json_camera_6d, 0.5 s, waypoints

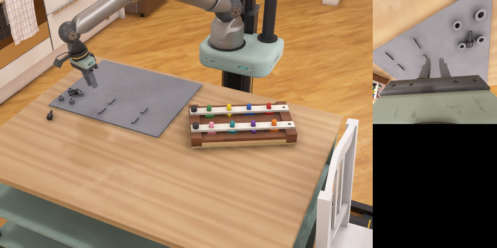R -355 -153 1884, 23 75 62, -68 -32 65, 22. Camera 1098, -1 -80 -60
{"arm": {"position": [-0.355, -0.153, 1.884], "rotation": [-0.690, 0.576, -0.438, -0.685, -0.324, 0.653], "gripper": 0.022}}

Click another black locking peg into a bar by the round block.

{"arm": {"position": [-0.452, -0.149, 1.929], "rotation": [-0.595, 0.491, -0.636, -0.803, -0.352, 0.481], "gripper": 0.022}}
